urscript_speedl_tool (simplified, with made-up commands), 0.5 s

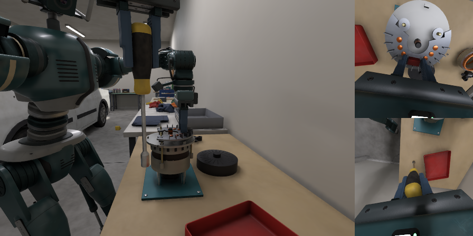R -56 -36 280, 0 100 2, 89 -1 46, 29. L 19 139 556, 0 100 1, -10 -1 99, 36. Base. Camera 327, 0 19 98, 100 0 0

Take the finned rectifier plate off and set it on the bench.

right: speedl(in_tool([0.000, 0.000, 0.000, 0.00, 0.00, 0.00]), a=5)
right: rq_move(255)
left: speedl(in_tool([0.000, 0.000, -0.024, 0.00, 0.00, 0.00]), a=5)
left: rq_move(255)
set_base([0.000, 0.000, 0.000])
